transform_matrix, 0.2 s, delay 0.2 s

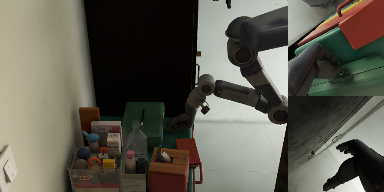R 458 77 428, 0 0 -100, 100 0 0, 96, tips 15 -12 123, 21 106 124, 4 106 125, -13 107 122, -28 104 102. L 184 449 37, 28 86 -42, 1 43 90, 0, tips 18 -43 124, 19 -58 127, 4 -52 124, -12 -49 122, -27 -51 109. Camera -1004 970 984, 81 -28 -52, -35 -94 -4
right matrix: 0.000 1.000 -0.002 0.458 1.000 0.000 -0.002 0.077 -0.002 -0.002 -1.000 0.428; gripper: 0.096; thumb: 0.015 -0.012 0.123; index: 0.021 0.106 0.124; middle: 0.004 0.106 0.125; ring: -0.013 0.107 0.122; little: -0.028 0.104 0.102
left matrix: -0.959 0.009 0.282 0.184 0.258 0.430 0.865 0.449 -0.113 0.903 -0.415 0.037; gripper: 0.000; thumb: 0.018 -0.043 0.124; index: 0.019 -0.058 0.127; middle: 0.004 -0.052 0.124; ring: -0.012 -0.049 0.122; little: -0.027 -0.051 0.109

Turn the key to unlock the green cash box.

right matrix: 0.000 1.000 -0.001 0.459 1.000 0.000 -0.001 0.077 -0.001 -0.001 -1.000 0.428
left matrix: -0.941 0.262 0.215 0.186 0.302 0.364 0.881 0.447 0.152 0.894 -0.422 0.035; thumb: 0.014 -0.070 0.110; index: 0.020 -0.034 0.116; middle: 0.004 -0.047 0.122; ring: -0.013 -0.048 0.122
